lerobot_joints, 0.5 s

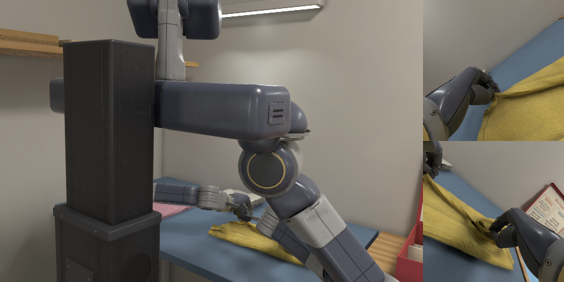R joints 72 40 -125 121 -28 -68 74, 450 -123 33, 46 0 -89, 89 -1 46, 0, tips 13 50 120, 22 57 126, 5 57 126, -12 49 122, -28 51 109. L joints 53 44 -106 103 -22 -60 78, 548 118 23, 50 0 -86, -86 0 -50, 0, tips 15 -61 115, 23 -49 123, 4 -47 121, -12 -49 122, -27 -51 109. Torso joints 507. Base. Camera -490 -506 484, 79 60 -16, 61 -79 4
{"right_j1.pos": 71.9, "right_j2.pos": 39.9, "right_j3.pos": -124.7, "right_j4.pos": 120.7, "right_j5.pos": -28.3, "right_j6.pos": -68.3, "right_j7.pos": 73.7, "right_grip.pos": 0, "right_thumb_x.pos": 13.3, "right_thumb_y.pos": 49.6, "right_thumb_z.pos": 120.1, "right_index_x.pos": 21.5, "right_index_y.pos": 56.5, "right_index_z.pos": 126.2, "right_middle_x.pos": 4.7, "right_middle_y.pos": 56.5, "right_middle_z.pos": 125.9, "right_ring_x.pos": -12.4, "right_ring_y.pos": 48.5, "right_ring_z.pos": 121.9, "right_little_x.pos": -27.8, "right_little_y.pos": 51.1, "right_little_z.pos": 108.9, "left_j1.pos": 52.9, "left_j2.pos": 44.5, "left_j3.pos": -105.8, "left_j4.pos": 103.1, "left_j5.pos": -22.1, "left_j6.pos": -59.8, "left_j7.pos": 77.7, "left_grip.pos": 0, "left_thumb_x.pos": 14.8, "left_thumb_y.pos": -61.0, "left_thumb_z.pos": 115.1, "left_index_x.pos": 23.1, "left_index_y.pos": -49.0, "left_index_z.pos": 123.1, "left_middle_x.pos": 4.0, "left_middle_y.pos": -46.9, "left_middle_z.pos": 121.5, "left_ring_x.pos": -12.4, "left_ring_y.pos": -49.0, "left_ring_z.pos": 121.8, "left_little_x.pos": -27.2, "left_little_y.pos": -51.2, "left_little_z.pos": 108.9, "t1.pos": 507.2, "forward.pos": 0.0, "left.pos": 0.0, "turn_left.pos": 0.0}

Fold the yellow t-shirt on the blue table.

{"right_j1.pos": 71.1, "right_j2.pos": 40.4, "right_j3.pos": -122.7, "right_j4.pos": 120.8, "right_j5.pos": -26.4, "right_j6.pos": -67.7, "right_j7.pos": 72.3, "right_grip.pos": 22, "right_thumb_x.pos": 15.3, "right_thumb_y.pos": 24.5, "right_thumb_z.pos": 124.2, "right_index_x.pos": 20.7, "right_index_y.pos": 68.7, "right_index_z.pos": 125.2, "right_middle_x.pos": 4.1, "right_middle_y.pos": 68.8, "right_middle_z.pos": 125.0, "right_ring_x.pos": -12.6, "right_ring_y.pos": 66.3, "right_ring_z.pos": 121.8, "right_little_x.pos": -28.0, "right_little_y.pos": 70.9, "right_little_z.pos": 109.2, "left_j1.pos": 52.0, "left_j2.pos": 45.1, "left_j3.pos": -104.4, "left_j4.pos": 102.9, "left_j5.pos": -20.9, "left_j6.pos": -59.9, "left_j7.pos": 76.9, "left_grip.pos": 19, "left_thumb_x.pos": 14.8, "left_thumb_y.pos": -25.5, "left_thumb_z.pos": 124.2, "left_index_x.pos": 22.2, "left_index_y.pos": -66.8, "left_index_z.pos": 125.1, "left_middle_x.pos": 2.9, "left_middle_y.pos": -64.5, "left_middle_z.pos": 124.7, "left_ring_x.pos": -12.6, "left_ring_y.pos": -66.8, "left_ring_z.pos": 122.0, "left_little_x.pos": -27.1, "left_little_y.pos": -66.9, "left_little_z.pos": 109.1, "t1.pos": 507.2, "forward.pos": -0.1, "left.pos": 0.0, "turn_left.pos": 0.0}
